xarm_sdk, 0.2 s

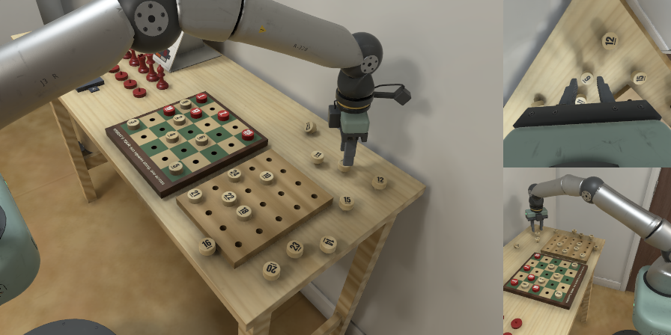R 729 -226 56, 8 -7 -99, -67 -74 0, 37. Camera 159 -577 588, 48 56 -68, 78 -63 4
arm.set_servo_cartesian([728.8, -226.0, 55.6, -180.0, -5.9, -42.4])
arm.set_gripper_position(286)

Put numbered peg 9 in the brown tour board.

arm.set_servo_cartesian([728.8, -225.9, 42.6, -180.0, -5.9, -42.4])
